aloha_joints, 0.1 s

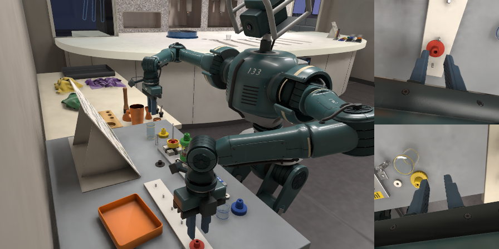R joints 110 81 -109 128 -87 89 -135, 337 -329 110, -1 0 -100, 2 -100 0, 26. L joints 103 58 -114 94 -84 77 -55, 480 331 64, -1 0 -100, -100 -1 1, 26. Torso joints 391. Base. Camera 741 735 548, -44 -80 -41, -88 47 3
[1.794, 1.006, -1.983, 1.647, -1.460, 1.344, -0.960, 0.24, 1.926, 1.409, -1.907, 2.229, -1.517, 1.555, -2.350, 0.24, 0.391, 0.000, 0.000, 0.000]

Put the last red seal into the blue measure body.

[1.777, 1.008, -1.990, 1.632, -1.480, 1.328, -0.972, 0.24, 1.926, 1.410, -1.907, 2.229, -1.517, 1.555, -2.351, 0.24, 0.391, 0.000, 0.000, 0.000]
